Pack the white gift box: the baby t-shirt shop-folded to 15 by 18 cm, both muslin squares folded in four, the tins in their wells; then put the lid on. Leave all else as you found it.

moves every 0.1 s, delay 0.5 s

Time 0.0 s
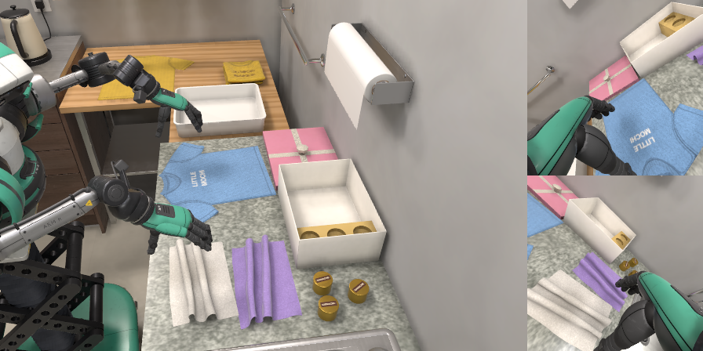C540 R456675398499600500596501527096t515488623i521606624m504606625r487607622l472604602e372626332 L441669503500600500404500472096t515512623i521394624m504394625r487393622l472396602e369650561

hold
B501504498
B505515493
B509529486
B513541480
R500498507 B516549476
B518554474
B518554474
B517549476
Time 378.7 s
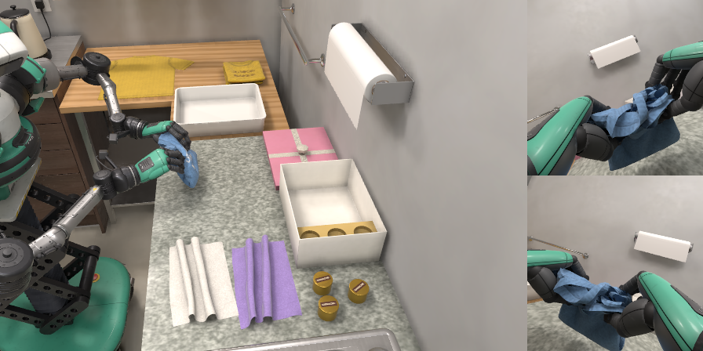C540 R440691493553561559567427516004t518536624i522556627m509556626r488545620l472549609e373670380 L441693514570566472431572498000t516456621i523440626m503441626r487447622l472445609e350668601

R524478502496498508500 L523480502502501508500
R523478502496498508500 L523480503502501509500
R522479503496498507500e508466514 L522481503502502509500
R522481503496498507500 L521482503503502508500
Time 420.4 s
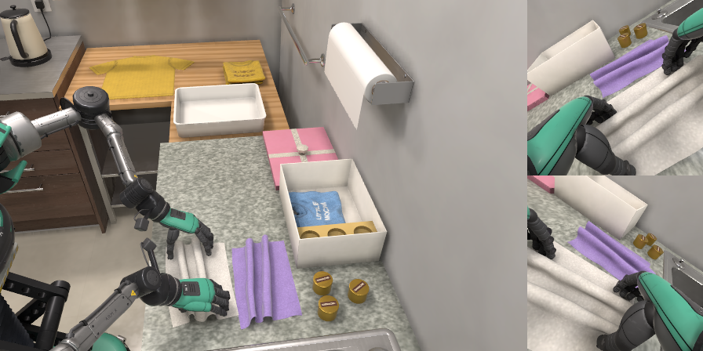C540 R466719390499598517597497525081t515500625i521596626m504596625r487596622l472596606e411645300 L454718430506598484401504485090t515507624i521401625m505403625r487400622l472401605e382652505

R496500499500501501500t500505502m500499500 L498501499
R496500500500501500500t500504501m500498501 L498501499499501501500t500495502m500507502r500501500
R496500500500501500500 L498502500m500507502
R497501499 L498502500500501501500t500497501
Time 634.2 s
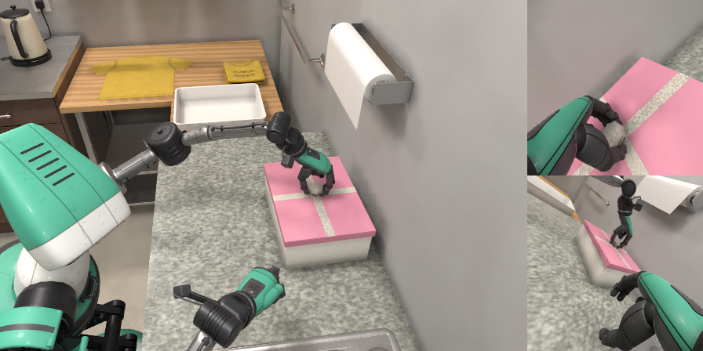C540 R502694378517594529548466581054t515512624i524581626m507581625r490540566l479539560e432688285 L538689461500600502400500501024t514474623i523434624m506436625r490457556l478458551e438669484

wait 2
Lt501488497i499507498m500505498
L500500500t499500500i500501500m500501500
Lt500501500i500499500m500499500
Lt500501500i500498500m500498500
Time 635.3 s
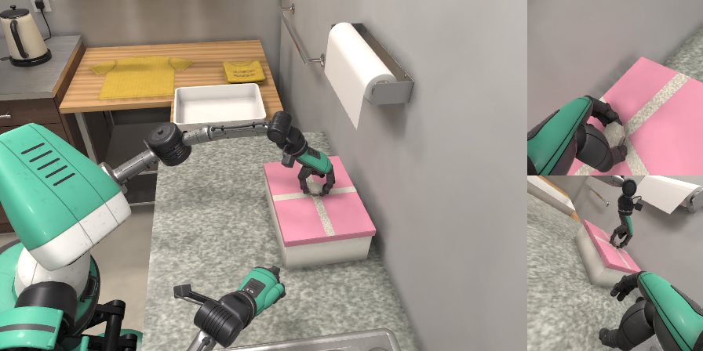C540 R502693378517594529548466581054t515512624i524581626m507581625r490540566l479539560e432688285 L538689461499600502400499501026t514476624i524433624m506436625r490457556l478458551e438669484

Li500479498m501489500r500500504l500501503
Li500495500m500498500r500501503
Li500505500m500503500r500500502l500500502
Li500508501m500503500r500500502
Lr500500502
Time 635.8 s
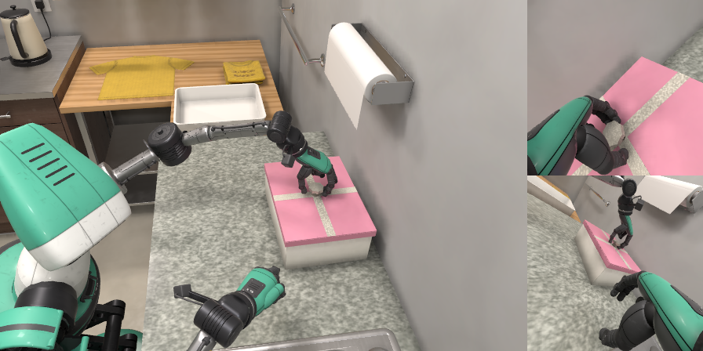C540 R502693378517594529548466581054t515512624i524581626m507581625r490540566l479539560e432688285 L538689461499600502400499501039t514481624i524426625m506426625r490458558l478459552e438669484

Lm500502501r500500502l500500502
hold
Li500501500r500501501l501500501
Rt500494500i500506500m500506500 L499498500t500507500i500494500m500494500r500501501l501501501
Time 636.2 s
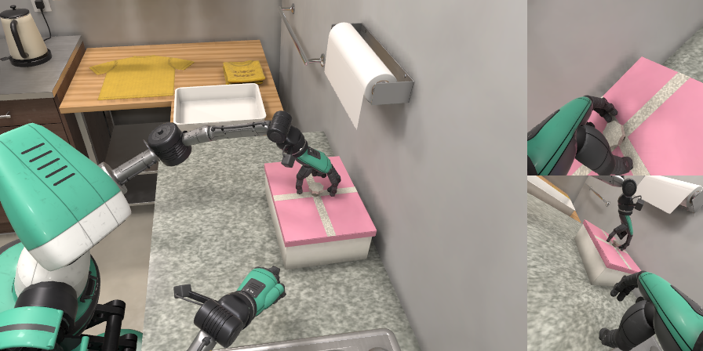C540 R502694378517594529548466581054t515512624i524581626m507581625r490540566l479539560e432688285 L538689461499600502400499501069t515494625i524408625m506411625r490459563l478460556e438669484

R499499500t500489500i500511500m500512500 L499494500t500508500i500492500m500491500
R498497499499501500500t500486500i500513500m500514500 L500488500
R497496498499502501500 L500482499
R495495497499504501500 L496479500500500498500m500500499
R494494496499506501500 L490477502499500496500e490489510
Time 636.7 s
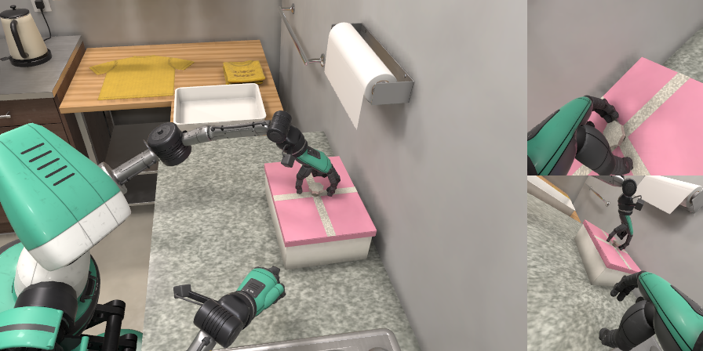C540 R502693378517594529548466581054t515512624i524581626m507581625r490540566l479539560e432688285 L538689461499600502400499501067t515494625i524412625m506412626r490460565l479460559e438669484

R494493495499507500500 L482478506499500494500
R494493494499507500500 L473481508499500492500
R494493494499507501500 L467486509498500492500
R494494494499506501500 L466492509499500495500
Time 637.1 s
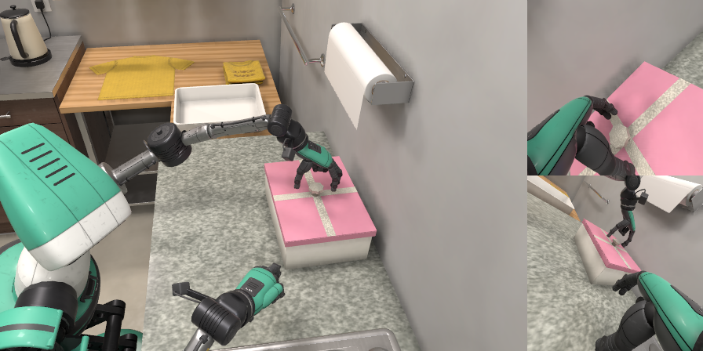C540 R501693377517595528550467580082t515498625i524595626m507595625r490540566l479539560e432688285 L538683461499600502400499501083t515502625i524404625m506404626r490460566l479461560e438667481

R495496495499505501500 L468496509500500497500
R496497495499504501500 L468497510500500498500e474503526
R496497496499503501500 L467497511499501498500e473503524
R495496497499503501500 L466498511
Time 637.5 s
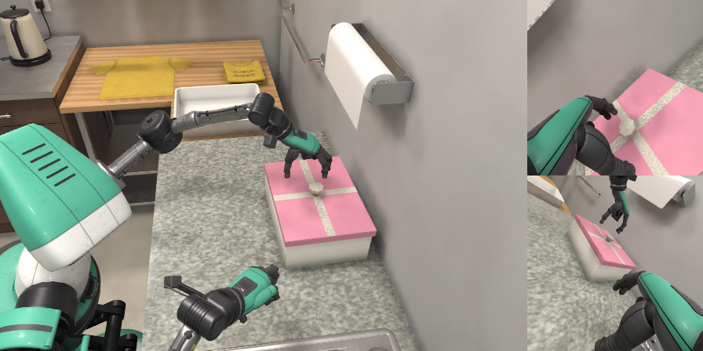C540 R499690374519595525559469575083t515497625i524595626m507596625r490540566l479539560e429687284 L529674463510600501400510501082t515502625i524404625m506404625r490460566l479461560e431663491

R495497497499503501500 L466500511500500500500
R496497496499503501500 L468499511500500499500
R495498495499503501500 L468501511500500499500
R495497496499503500500 L468503511500501499500
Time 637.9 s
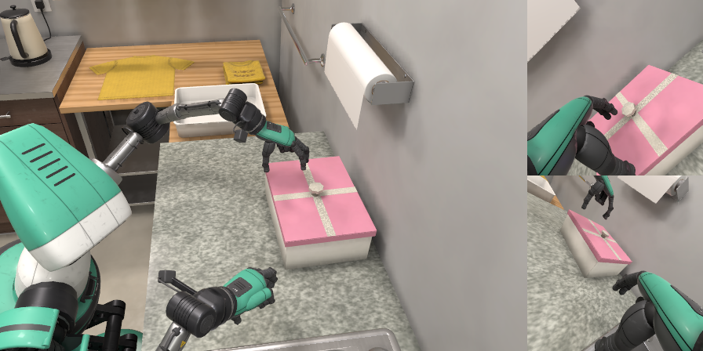C540 R497688372520596522564470571083t515497625i524595626m507596625r490540566l479539560e428686283 L517673467515599500401515500082t515502625i524404625m506404625r490460566l479461560e419665505

R495497497499503500500 L469505511
R495498497499502501500 L471506511500502500500
R496498497500502501500 L474506510500502500500
R497499497500502500500 L478506508
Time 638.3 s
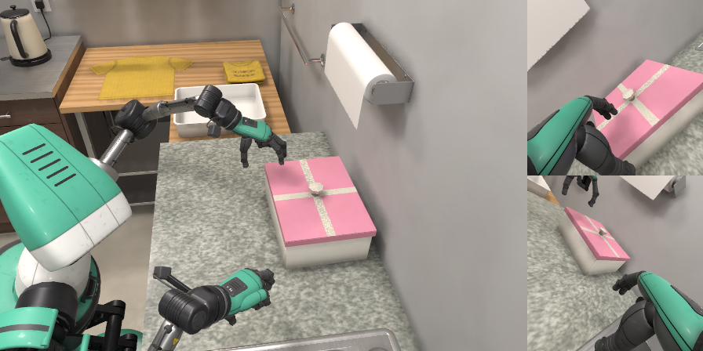C540 R495687371519596520568472568083t515497625i524595626m507596625r490540566l479539560e427686282 L503672471518598500402518501082t515502625i524404625m506404625r490460566l479461560e407668515

R497499497 L483505506500501500500
R498499498500501500500 L488504505
L493503503
R499500500 L497501501
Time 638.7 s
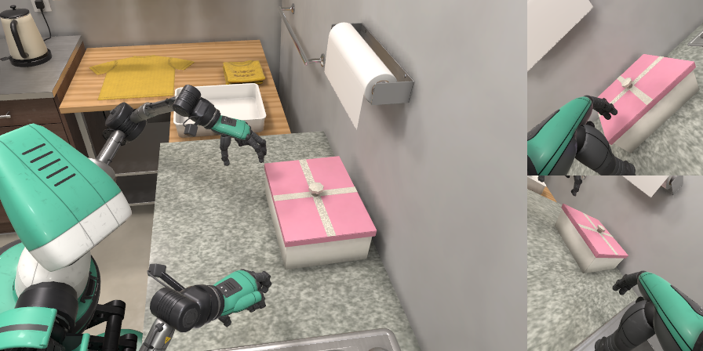C540 R493686369519596518571474566083t515497625i524595626m507596625r490540566l479539560e426686282 L489674476520598500402520502082t515502625i524404625m506404625r490460566l479461560e397675522

hold
hold
hold
hold
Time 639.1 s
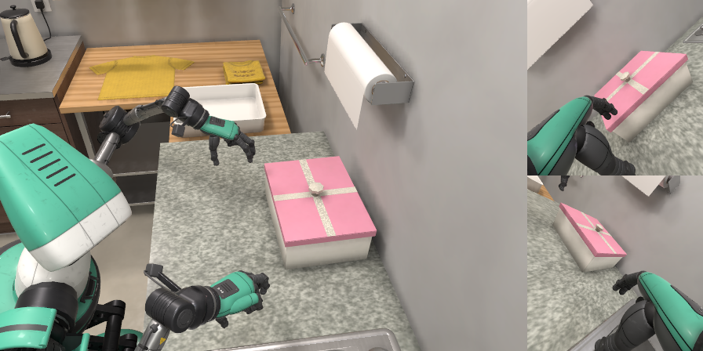C540 R492686368520596518572474564083t515497625i524595626m507596625r490540566l479539560e424686281 L481677479521598499402521504082t515502625i524404625m506404625r490460566l479461560e390679525

hold
R500500499
hold
hold
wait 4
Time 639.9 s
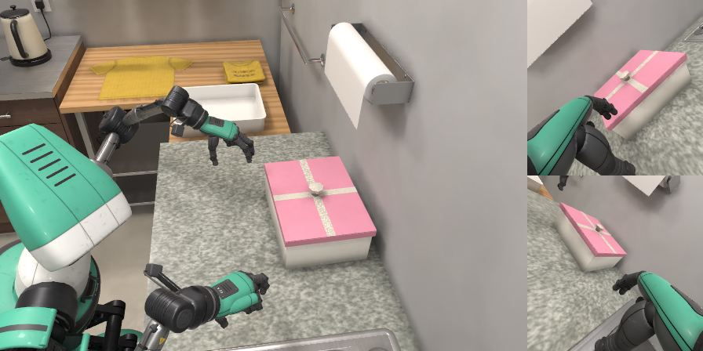C540 R492686368520596517572474564083t515497625i524595626m507596625r490540566l479539560e424686281 L481677480520598499402520504082t515502625i524404625m506404625r490460566l479461560e390680525

hold
hold
hold
hold
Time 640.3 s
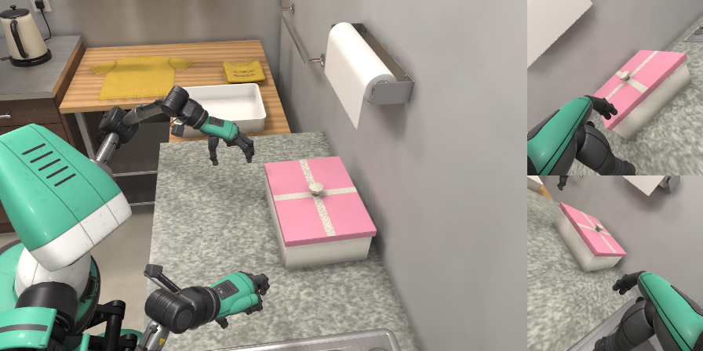C540 R492686367520596518572474564083t515497625i524595626m507596625r490540566l479539560e424686281 L481677480520598499402520504082t515502625i524404625m506404625r490460566l479461560e390680525

hold
hold
hold
